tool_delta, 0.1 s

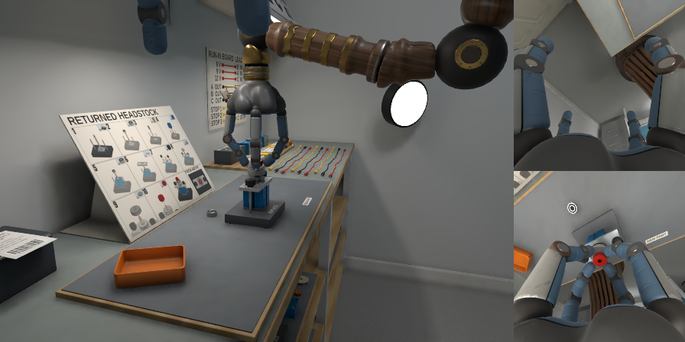R -1 165 829, 0 100 0, 100 0 -3, 33, tips 0 -26 179, 26 -1 179, 0 26 179, -26 0 179. L -112 -47 249, 0 100 0, 15 0 99, 195, tips 0 110 179, 110 0 179, 0 -110 179, -110 0 179. Base. Camera 322, 0 23 97, 100 0 0

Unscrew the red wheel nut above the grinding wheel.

R500500500500501499490t500505500i495501500m500495500r505500500 L500500500500500500500 B500500500
